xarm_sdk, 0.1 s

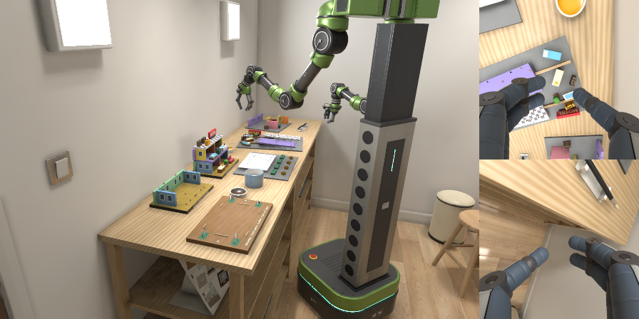R 604 -304 965, 56 -9 -83, 78 -27 56, 24, tips 0 -21 145, 12 20 146, -12 20 146. L 695 317 1093, 0 1 -100, 90 43 0, 33, tips 0 25 146, 12 -24 147, -12 -25 147. Base. Camera -1132 1335 1537, 82 -44 -35, -47 -88 0
right.set_servo_cartesian([604.3, -303.9, 964.9, 145.9, -4.4, 73.8])
right.set_gripper_position(160)
right.move_thumb(0.0, -21.2, 145.0)
right.move_index(11.5, 19.7, 146.2)
right.move_middle(-11.5, 19.6, 146.2)
left.set_servo_cartesian([695.4, 317.2, 1093.0, 179.9, -0.3, 115.7])
left.set_gripper_position(220)
left.move_thumb(0.0, 25.3, 145.5)
left.move_index(11.5, -24.3, 146.8)
left.move_middle(-11.5, -24.6, 146.9)
base.move(0.0, 0.0, 0.0)

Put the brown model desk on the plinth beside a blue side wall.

right.set_servo_cartesian([603.3, -301.6, 966.3, 145.8, -4.3, 73.8])
right.set_gripper_position(161)
right.move_thumb(0.0, -20.4, 144.9)
right.move_index(11.5, 19.3, 146.2)
right.move_middle(-11.5, 19.3, 146.1)
left.set_servo_cartesian([694.0, 319.9, 1093.0, 179.9, 0.0, 115.7])
left.set_gripper_position(221)
left.move_thumb(0.0, 25.4, 145.5)
left.move_index(11.5, -24.5, 146.7)
left.move_middle(-11.5, -24.8, 146.8)
base.move(5.9, -14.1, -2.4)
